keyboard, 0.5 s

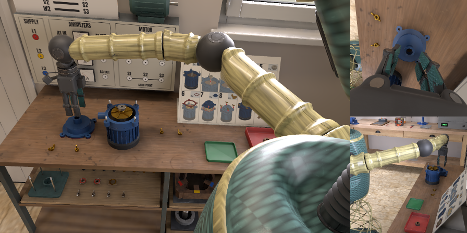R -330 586 770, 1 100 -1, 1 1 100, 48. Base. Camera 693, 5 62 79, 100 -7 0

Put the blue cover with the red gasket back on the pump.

> a2 f17 w1 q1
